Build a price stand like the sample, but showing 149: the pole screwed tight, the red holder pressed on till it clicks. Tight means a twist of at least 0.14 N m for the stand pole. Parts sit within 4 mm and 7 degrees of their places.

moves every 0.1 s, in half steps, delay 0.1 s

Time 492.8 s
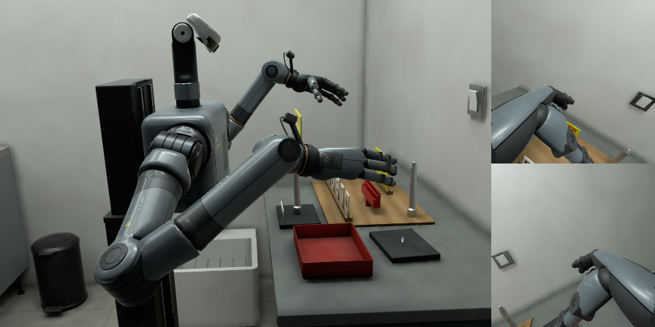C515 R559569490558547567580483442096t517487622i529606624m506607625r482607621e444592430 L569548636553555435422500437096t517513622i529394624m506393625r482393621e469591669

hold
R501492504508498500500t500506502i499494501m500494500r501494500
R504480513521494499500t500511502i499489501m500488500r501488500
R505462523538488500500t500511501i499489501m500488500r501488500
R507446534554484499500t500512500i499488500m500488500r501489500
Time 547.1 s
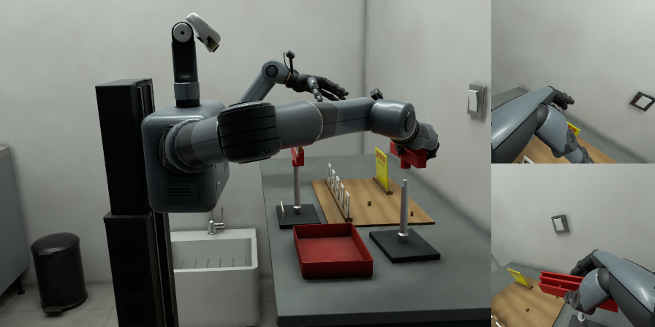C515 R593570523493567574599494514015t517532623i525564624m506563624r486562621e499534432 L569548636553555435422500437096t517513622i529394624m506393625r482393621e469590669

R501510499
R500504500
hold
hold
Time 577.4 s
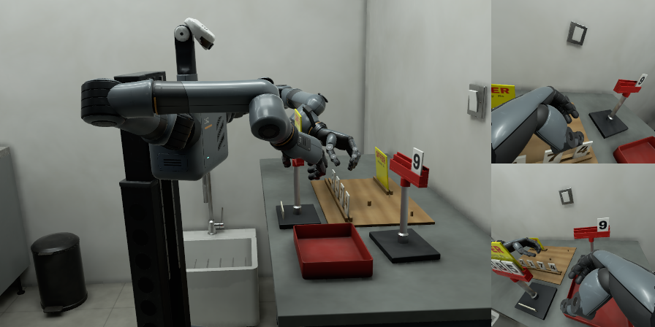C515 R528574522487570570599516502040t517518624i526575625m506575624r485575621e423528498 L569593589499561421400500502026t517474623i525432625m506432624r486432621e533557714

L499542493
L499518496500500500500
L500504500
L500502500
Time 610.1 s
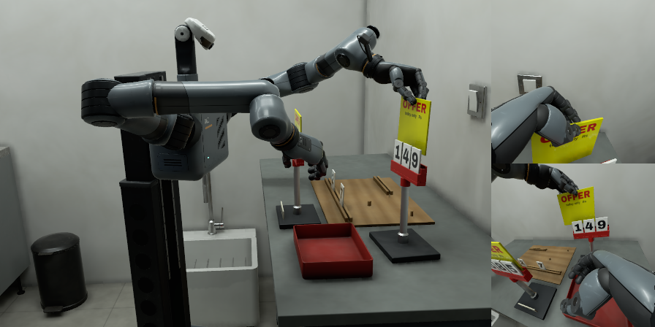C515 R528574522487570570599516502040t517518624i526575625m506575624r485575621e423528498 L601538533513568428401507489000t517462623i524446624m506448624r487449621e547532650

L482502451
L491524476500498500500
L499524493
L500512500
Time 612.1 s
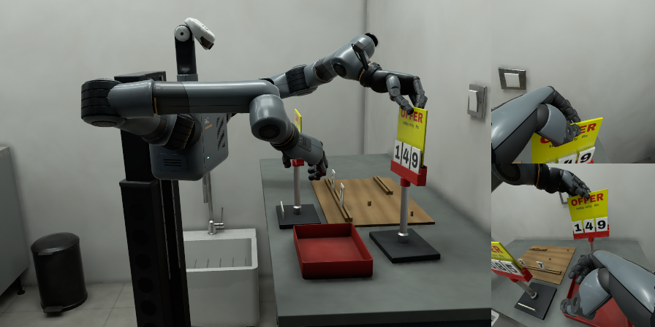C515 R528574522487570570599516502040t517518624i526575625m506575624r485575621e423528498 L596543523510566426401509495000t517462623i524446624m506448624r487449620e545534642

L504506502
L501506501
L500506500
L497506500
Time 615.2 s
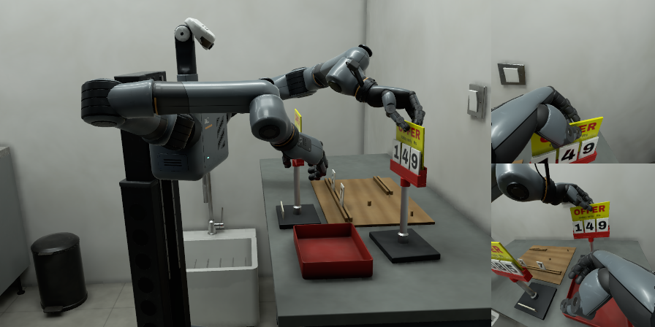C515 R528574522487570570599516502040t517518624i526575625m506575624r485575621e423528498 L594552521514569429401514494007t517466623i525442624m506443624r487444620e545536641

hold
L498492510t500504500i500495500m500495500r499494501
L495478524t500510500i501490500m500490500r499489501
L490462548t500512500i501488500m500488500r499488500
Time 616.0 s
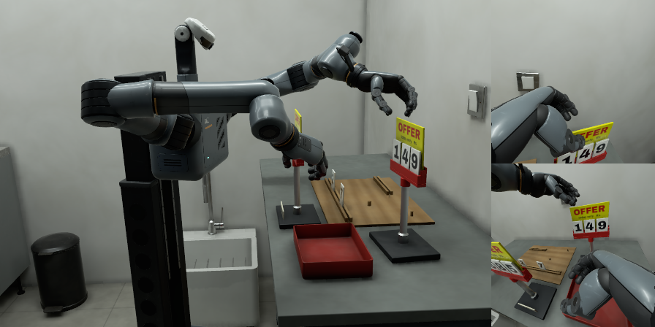C515 R528574522487570570599516502040t517518624i526575625m506575624r485575621e423528498 L590542537515568429401515494039t516481623i526426624m506425624r485425621e548531657

L463474616
L466478610
L468480598
L474484578
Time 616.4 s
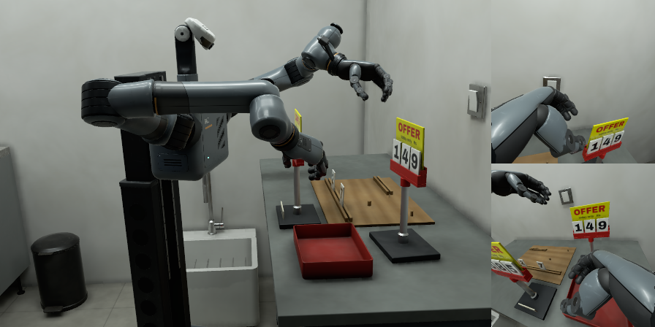C515 R528574522487570570599516502040t517518624i526575625m506575624r485575621e423528498 L582536562515568428401515494040t516481623i526425624m506425624r485425621e546529681

L481488559
L489492535
L494496517
L498498507
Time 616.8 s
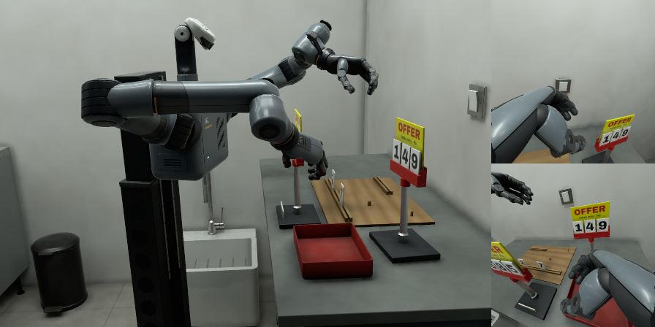C515 R528574522487570570599516502040t517518624i526575625m506575624r485575621e423528498 L578533575515568429401515494040t516481623i526425624m506425624r485425621e541529693

hold
hold
hold
hold
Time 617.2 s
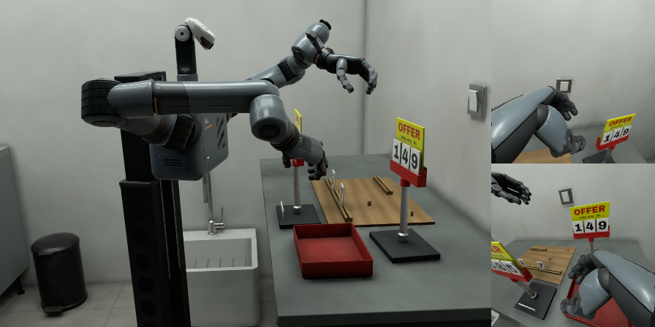C515 R528574522487570570599516502040t517518624i526575625m506575624r485575621e423528498 L577533576515569429401515494040t516481623i526425624m506425624r485425621e541529694

hold
hold
hold
hold
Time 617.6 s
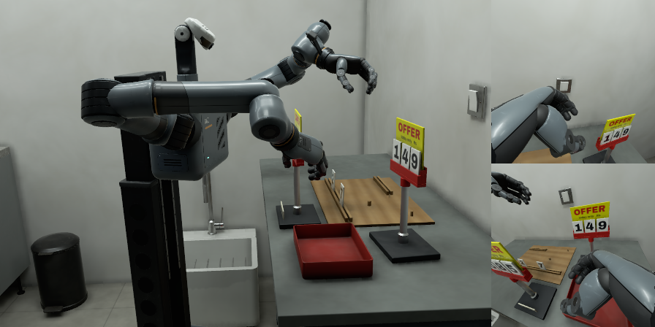C515 R528574522487570570599516502040t517518624i526575625m506575624r485575621e423528498 L577533576515569429401515494040t516481623i526425624m506425624r485425621e541529694

hold
hold
hold
hold
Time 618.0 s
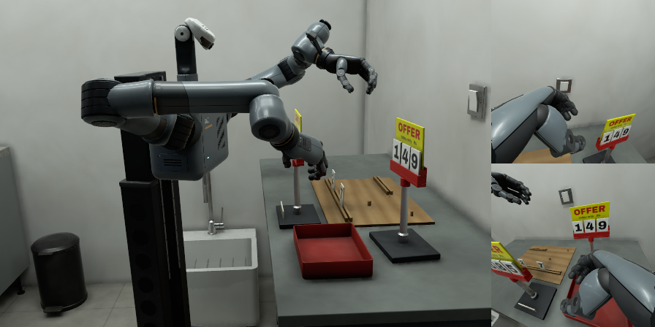C515 R528574522487570570599516502040t517518624i526575625m506575624r485575621e423528498 L577533576515569429401515494040t516481623i526425624m506425624r485425621e541529694

done
